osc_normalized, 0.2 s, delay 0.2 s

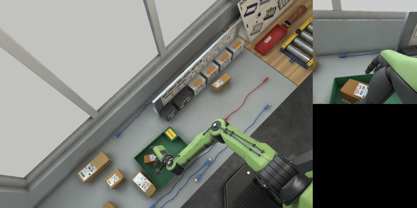R 349 -624 129, 44 -26 -86, -46 -89 3, 49, tips 15 3 125, 15 91 126, 6 44 74, -10 40 66. Base. Camera 324 -289 1621, -12 -34 -93, -72 68 -15

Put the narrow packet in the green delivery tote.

[-0.022, -0.074, 0.056, -0.046, -0.005, 0.111, -0.02, 0.000, 0.000, 0.000, 0.000, 0.000, 0.000, 0.000, 0.000, 0.000, 0.000, 0.000, 0.000, 0.000, 0.000, 0.000]
